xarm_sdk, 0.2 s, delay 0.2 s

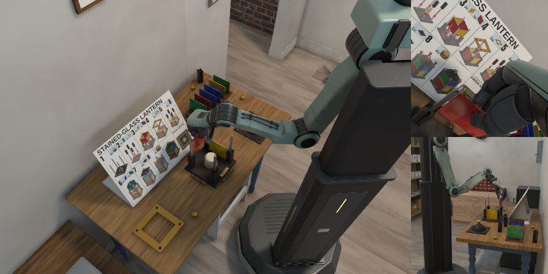R 152 511 182, 13 -6 -99, 63 77 3, 0, tips 19 49 148, 30 66 150, 7 66 149, -13 52 68. Base. Camera -712 537 1285, 61 -4 -79, -5 -100 1
arm.set_servo_cartesian([152.3, 510.6, 182.1, 178.1, 8.1, 140.5])
arm.set_gripper_position(0)
arm.move_thumb(19.4, 49.2, 148.3)
arm.move_index(29.8, 65.7, 149.7)
arm.move_middle(7.5, 66.3, 149.0)
arm.move_ring(-13.4, 52.2, 67.6)
base.move(0.0, 0.0, 0.0)

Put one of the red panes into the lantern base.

arm.set_servo_cartesian([152.3, 509.3, 176.2, 178.1, 8.1, 140.5])
arm.move_thumb(21.5, 66.0, 141.8)
arm.move_index(28.0, 55.6, 145.8)
arm.move_middle(7.1, 58.4, 145.3)
arm.move_ring(-13.4, 52.3, 67.6)
